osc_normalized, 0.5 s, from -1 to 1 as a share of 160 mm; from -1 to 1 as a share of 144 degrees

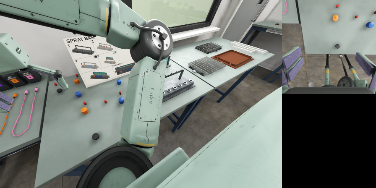R 518 122 250, 0 0 -100, 0 -100 0, 120. Base. Camera 224 -39 454, 58 -34 -74, -50 -87 0

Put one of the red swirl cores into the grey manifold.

[0.370, -0.100, -0.445, -0.001, 0.001, -0.252, -0.15, 0.000, 0.000, 0.000]
